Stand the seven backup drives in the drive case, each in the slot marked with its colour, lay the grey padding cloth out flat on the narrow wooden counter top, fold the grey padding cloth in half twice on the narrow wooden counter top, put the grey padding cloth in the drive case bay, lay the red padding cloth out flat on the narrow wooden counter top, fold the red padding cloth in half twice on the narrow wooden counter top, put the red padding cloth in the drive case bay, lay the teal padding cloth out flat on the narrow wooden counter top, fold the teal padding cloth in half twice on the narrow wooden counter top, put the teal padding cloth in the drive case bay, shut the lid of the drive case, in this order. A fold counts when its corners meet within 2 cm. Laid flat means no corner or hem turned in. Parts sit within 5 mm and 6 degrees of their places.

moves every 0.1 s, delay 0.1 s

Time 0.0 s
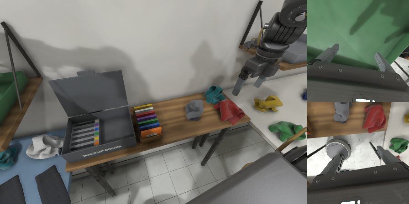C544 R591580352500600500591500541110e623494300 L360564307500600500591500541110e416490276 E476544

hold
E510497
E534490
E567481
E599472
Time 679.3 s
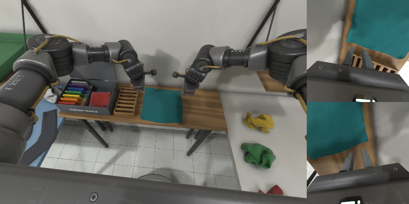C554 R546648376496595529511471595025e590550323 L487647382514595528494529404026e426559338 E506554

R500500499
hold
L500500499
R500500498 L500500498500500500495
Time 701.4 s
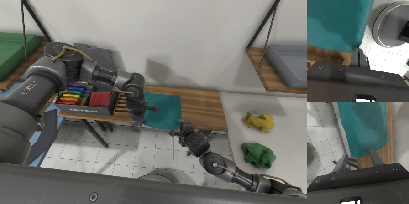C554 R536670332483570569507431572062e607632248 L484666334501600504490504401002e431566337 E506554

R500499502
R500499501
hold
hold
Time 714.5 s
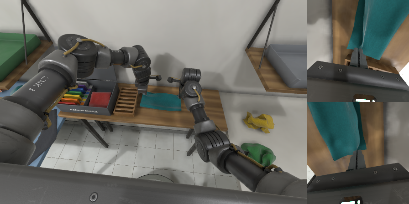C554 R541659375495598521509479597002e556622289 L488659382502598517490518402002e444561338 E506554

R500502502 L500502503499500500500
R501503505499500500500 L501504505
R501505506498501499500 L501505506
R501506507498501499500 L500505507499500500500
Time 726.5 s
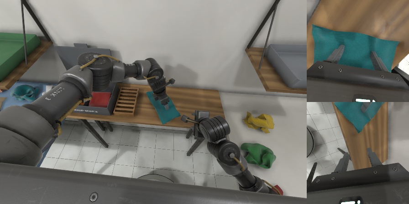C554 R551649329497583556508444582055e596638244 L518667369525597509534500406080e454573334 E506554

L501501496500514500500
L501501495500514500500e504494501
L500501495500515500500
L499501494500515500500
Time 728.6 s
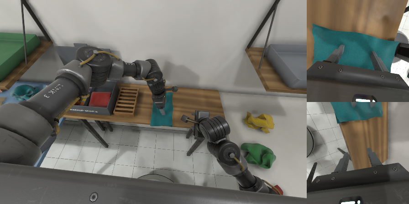C554 R551649329497583556508444582055e596638244 L518667360526597497486500401080e453569336 E506554

L499501493
L500501494
L500501496
hold
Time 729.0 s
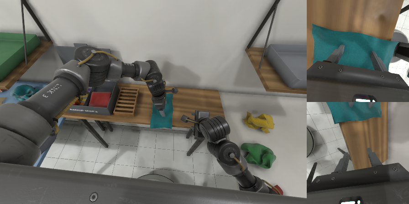C554 R551649329497583556508444582055e596638244 L518667357526596496486500401080e452569336 E506554

hold
R500501499500500500503 L499499499499500500497
R499501499501500500500 L499496499500500500495
R497502498502500500500 L498491499
R496503498503500499500 L498487497501499500500
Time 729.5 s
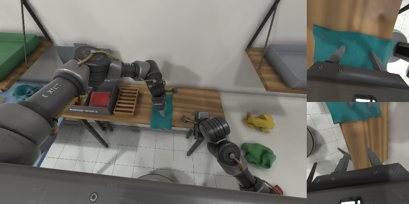C554 R551649329497582557508444582058e596638243 L518666357526597496485500401075e451568336 E506554

R493504498504500499500 L495487493503499499500
R491505497505500500500 L492488489507499499497
R487506496506499500500e544467540 L487490485510499499500e474490504
R485507494506499500503e542454561 L485491482512499498500
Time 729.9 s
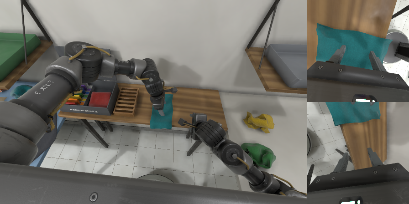C554 R548651328498578562508438578058e613628255 L515661353527596503487507401072e442564338 E506554

R486508494506499500500e526451571 L484492480513499497500
R486510494506500500500e505458566 L484492479513499497497
R485511494506500500500e487468559 L484493479514499498500
R484511495506500499500e477478548 L486494479515499498500
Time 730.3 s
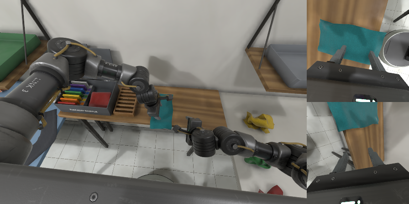C554 R543653326498572569507431572061e619612277 L509658346530594519489523403069e434563338 E506554

R482512497506500499500e469487539 L488498479515499497500
R481513498505500499500 L490502481515500497500
R486508499503499500500 L494502489510500499500e491525494
L498501495504500500497e484532492
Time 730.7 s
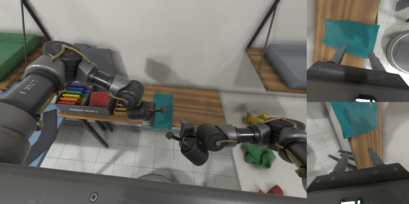C554 R537658325499566575507425566061e608605295 L504656338533586539491543410069e430566337 E506555

R500500500500500500500 L500500500500500500497e481535488
L500501501500500500497e483535486
Le486536484
L500500500e489536483
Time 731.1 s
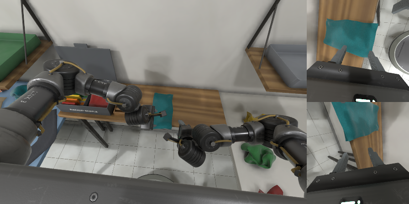C554 R535659325499565576506424565061e606605296 L504657337533585541491546412066e424580333 E506554

Le491535482
Le494535481
R496503500501500500500 L499502497503500500500e493533480
R488508499504500499500 L496504491510500498500
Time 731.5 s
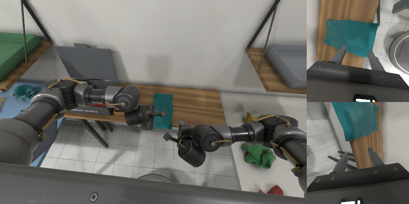C554 R535658325499565576506424565061e606605296 L504657337533585541491546412066e420594326 E506554

R482510500505500499500 L495506486513500498500
R483509500504500499500 L493507488511500498500
R488508500503500500500 L498506490509501498500e485492499
R492507500502500500500 L500506492508500499500e495477515
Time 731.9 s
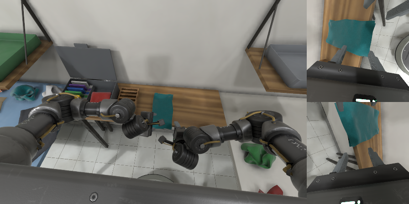C554 R530662325499561579506421561061e597605301 L502659333535578552492558419066e414603318 E506554

R493507501502500500500 L501507494507500499500e516461529
R492508502 L499509495506500499500e536453536
R492507502501500500500 L497509498506500499500e551455533
R493508503501500500500 L499510500505500499500e544481516
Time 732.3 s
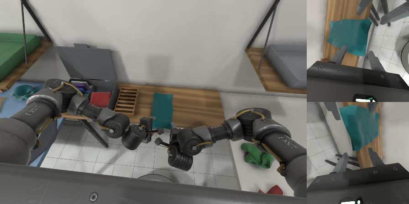C554 R526665325499558581506419558061e590605303 L502663330536572560492566425066e419590327 E506554

R494507504 L499511501505500499500e528507500
R495507506 L497510501504499500500e510520492
R497505507 L497509504e500518492
R499504507 L500507505e493513493
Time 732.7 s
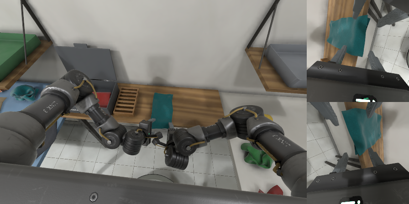C554 R523668327499557582506418557061e585605305 L501666330536567565493571430066e430589330 E506555

R501503505500500500500 L501505505e490510494
R501501503 L501502503e493506496
Le497503498
R500500500
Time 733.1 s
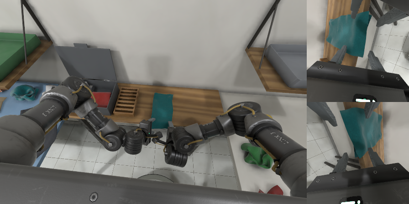C554 R523669329499557582506418557061e583603307 L501668332536567565493572431066e427593327 E506554

hold
hold
R500500501 L500500501e496503498
R500499503 L501501503e492506495
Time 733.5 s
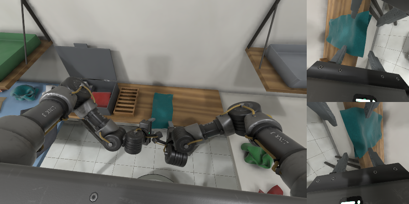C554 R524669329499557582506418557061e583602307 L501668332536567565493572431066e427593327 E506554

R500499506 L501501505e487509493
R500499508 L501501508e485509492
R501499509 L500502509e486507493
R501497509 L500501509e489504495
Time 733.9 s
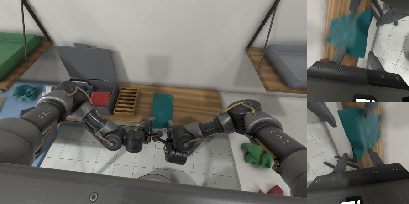C554 R524669331499557582506418557061e582601309 L502669334536567565493572431066e422596325 E506555

R501497506 L501499506
R501496503500500500497 L501496504
R500494501 L500495501
R500493499500500500497 L500494499500500500495
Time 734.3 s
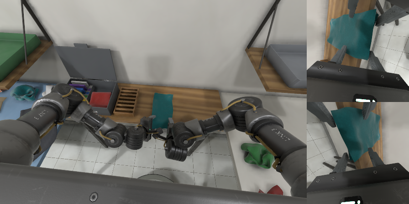C554 R524668334499557582506418557058e583599310 L502669337536567565493572431066e418597323 E506554

R500494497 L500494498
R500494497500500500495 L500494497500500500491
R500494497 L500494497
R500495498501500500497 L500493497500500500497
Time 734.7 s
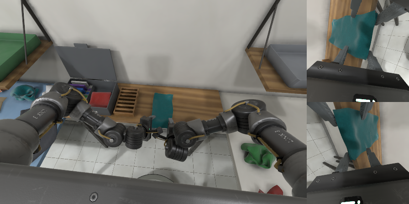C554 R524665333499558582506418557051e586601308 L502666336536567565493572431057e419596324 E506554

R500495498 L499493498
R499495499 L500494498
R500496500 L500496499
R500497500 L500497500
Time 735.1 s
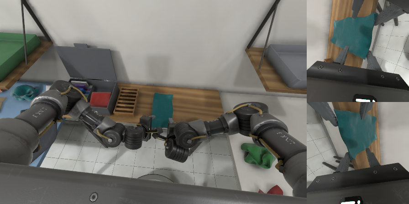C554 R524663333499557582506418557048e587602307 L502664335536567565493572430054e419595325 E506554

L500498500
hold
hold
R500500500
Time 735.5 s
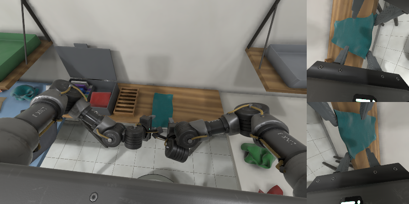C554 R524663333499557582506418557048e588602306 L502663335536567565493572431054e419594325 E506554

hold
R500500500500500500491 L500500500500500500489
R500501499 L500501499
R500502498500500500481 L500502498500500500483
R500503498 L500502497e505500501
R500503498500500500491 L499503496500500500490e504503499
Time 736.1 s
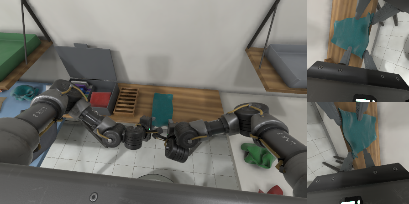C554 R524663332499557582506418557028e588602306 L502663335536567565493572431031e420594325 E506554

R500503497 L499503496e504505498
R500503497500500500492 L499503496500500500491e504505498
R499503497 L500503496e504505498
R500503497500500500496 L500503496500500500496e503506497
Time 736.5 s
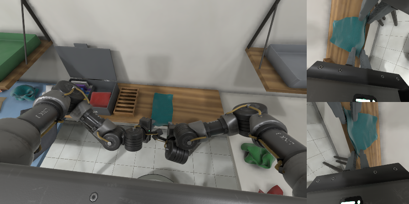C554 R524664331499557582506418557011e587602306 L501664333536567565493572431012e421596325 E506554

R500503497 L500502497e502506496
R500502497500500500495 L500502497500500500495e501506496
L500501498e501506496
R500501499 Le500505497
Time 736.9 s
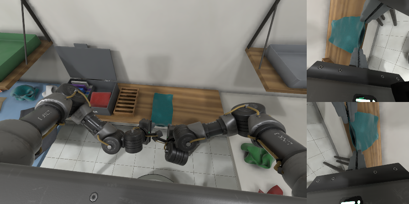C554 R524666330499557582506418557003e586603306 L501666332536567565493572430003e422598323 E506554

R500501500 L500501499
hold
hold
hold
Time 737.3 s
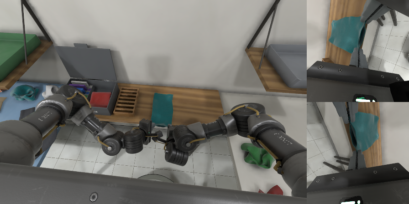C554 R524666330499557582506418557003e586603306 L501665332536567565493572431003e422599323 E506554

R500500499 L500501498e498505496
Le497507495
L499501498e496507494
Le495506494
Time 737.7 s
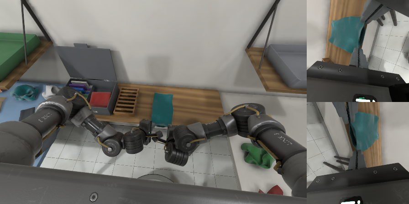C554 R524666330499557582506418557003e586603306 L501665332536566566493572431003e421600322 E506554

R500499500 Le494507494
L500500499e495507494
Le495507494
hold
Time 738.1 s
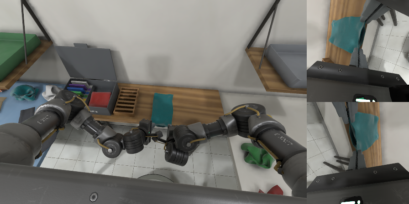C554 R524665330499557582506418557003e586603306 L501665332536567566493572431003e419603320 E506555

hold
hold
hold
Re500496502
Re499490507
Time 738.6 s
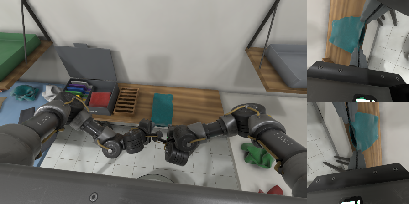C554 R524665330499557582506418557003e586603306 L501665332536567565493572431003e419604319 E506554

Re498486510
Re498485510
Re497485510
Re496486509
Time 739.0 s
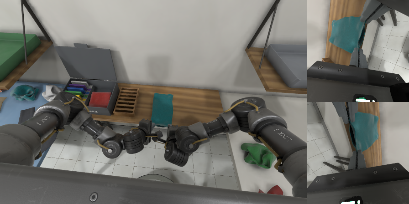C554 R524665330499557582506418557003e585599309 L501665332536567565493572431003e419604319 E506554

R500499500499500500500e497488508
R500498501498500500500e503493503 L500498500499500500500
R500497503497500500500 L502496501498500500500
R500494505494500501500 L504494503495501500500
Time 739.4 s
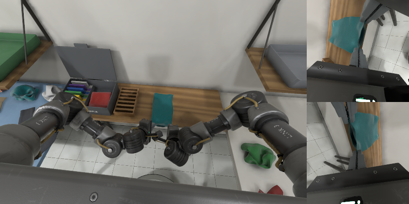C554 R523665330500559581506419559003e586595312 L502665332536567565493571430003e417604318 E506554

R501492507493500501500 L502492507494501500500
R501491508492500501500 L499490510494500500500e469522468
R500491508492499501500 L499490510494500500500
R500491508492499501500 L501490510494501500500
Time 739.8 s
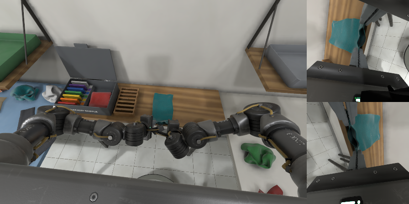C554 R524662333499567574506426567003e595600305 L503662335536572560493566425003e407610310 E506554

R500491508493500501500 L500492509494501501500
R500491508493500501500 L499491510494500501500e531538464
R500490509493500501500 L499493509494499502500e543533473
R500490509493500501500 L499494509493499502500e544516494
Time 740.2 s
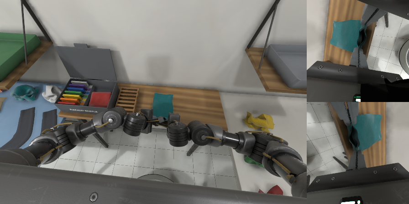C554 R524659336498575566507434575003e601618286 L502658338536577553492559419003e411624295 E506554

R500490510493500501500 L502491510493500501500e531489527
R501490511492500501500e456529464 L502490512492500502500e509459558
R502490512491501501500e447523472 L500491514491500502500e500448564
R501490513490501501500e445514485 L499491516491500502500e499452551
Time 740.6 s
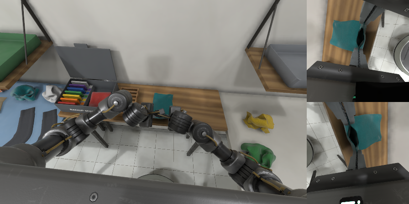C554 R525655341496582557508443582003e587634266 L503654342535582545492551414003e421622302 E506555

R500490514490501500500e449506498 L500490515491501502500e502462537
R500488515490500500500 L502488515492501501500e503465530
R500489515491500501500 L502489515492500501500e503468525
R500489515491500501500 L502489516492500501500e503469522
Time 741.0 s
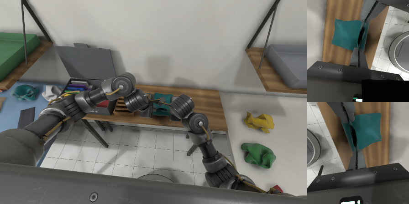C554 R526651347496589545508456589003e565638263 L503650348533588535491540409003e422605319 E506554

R500489515491501501500e477488523 L502489516492500501500e504469520
R501489516490500500500e483486526 L502489516492501501500e504470518
R501490515491500500500e488486526 L502491515492501501500e504472516
R500493515492500501500e492487523 L502494515493500500500e504474513
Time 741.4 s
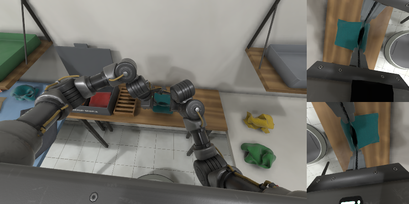C554 R526647353495594532509468594003e554634271 L504646355532591525490529405003e423593327 E506554

R501497515494500501500e496488521 L502498516495500500500e504477511
R501502516495500501500 L501502516496500500500e504481509
R502506516496500500500 L501505516497500501500e505484507
R502508516497500500500 L501507516498500500500e506487506
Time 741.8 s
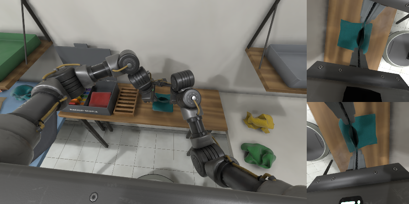C554 R526646359493597524509477597003e552629279 L504646361532593518490522403003e425584331 E506554

R501507516498500500500 L502507516498500500500e507491504
R501508515498500500500 L502508515498500500500
R502507515498500500500 L501508515498500500500
R502508514497500500500 L501508515498500500500
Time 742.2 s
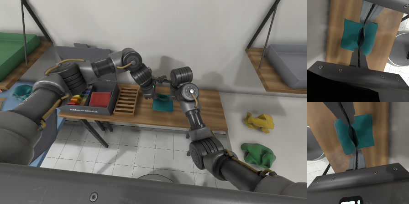C554 R527650366494598520509480598003e550625284 L505649368531594515490519402003e428580333 E506554

R501508514 L501508514
R501509512499501501500 L502508512499500501500
R501508511 L501508511
R501508510499500500500 L501507510499500500500
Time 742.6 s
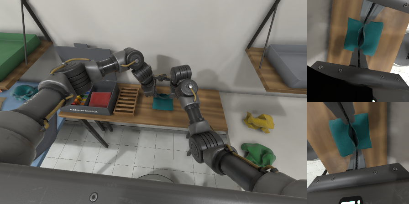C554 R528653371493598518510483598003e550622289 L506653373531594513490517402003e432580333 E506554

R501508510 L501508510
R501508510 L501508510
R501508509 L501507509
R501506507 L501505506
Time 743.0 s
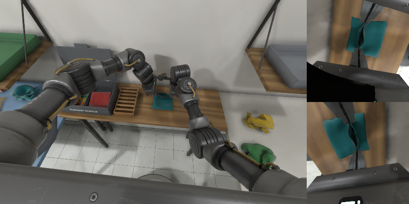C554 R528657375493598517510484598003e550619292 L506656377531594512490516402003e436580334 E506554

R501503504 L500504504
R500501502 L500502502
hold
hold
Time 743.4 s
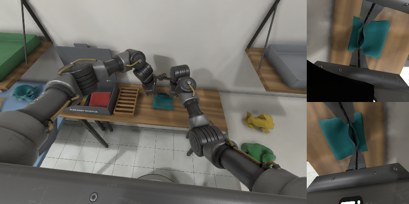C554 R528658377493598517510484598003e550618293 L506658379531594512490516402003e438580334 E506554

R500500499499500500500
hold
L500499500499500500500
hold
R500500501 L500500500
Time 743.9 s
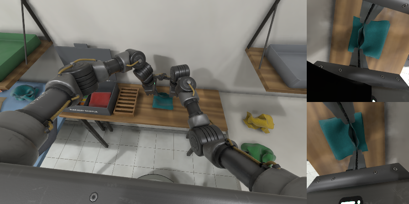C554 R528658377493598516510484598003e550618293 L506658379531594512490516402003e438580334 E506554

R501501501 L501502501
R501503503 L501503503
R501505504499500500500 L501505504499500500500
R501506505 L500505505
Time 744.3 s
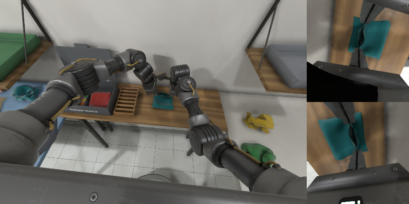C554 R528659377493598516510484598003e550618294 L507658380531594511490515402003e440580334 E506554

R501506505499500501500 L500506506
R501506505 L501506506499500501500
R501506504499500500500 L501506505
R501506503 L501505504499500500500
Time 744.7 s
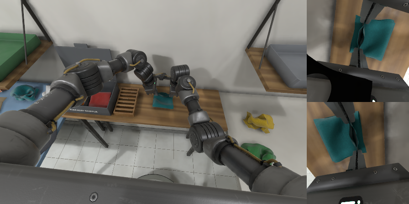C554 R529661380492599515510486599003e550616296 L507661382531595510490514401003e444580333 E506554

R501506504499500500500 L501505503
R500504503 L500505503499499500500
R500503502499500500500 L500504503
hold
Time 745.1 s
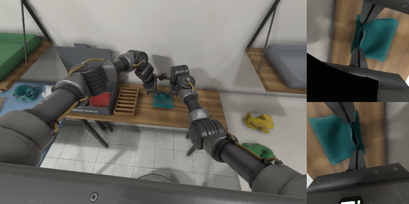C554 R529664381493599514510487599003e550613298 L507663384531595509490512401003e449580333 E506554

R501503500
hold
hold
hold
hold
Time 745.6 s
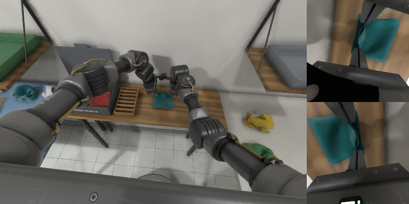C554 R529664382493599513510487599003e550613298 L507663384531595509490512401003e449580333 E506554

R500502499500500500510 L500500500500501500510
R500502499500500500505 L500500500500501500505
R500502499499500500508 L500500500500500500508
hold
hold
